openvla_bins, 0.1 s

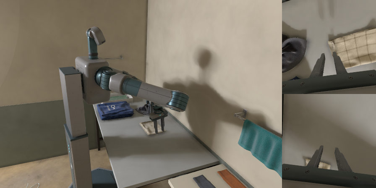R 143 282 1415, 10 91 41, -90 26 -35, 44. L 92 200 1787, -2 93 36, 24 36 -90, 30. Base. Camera 900, 2 -93 -36

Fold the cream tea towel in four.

127 128 129 128 128 128 88 127 127 127 128 131 129 61 128 128 128
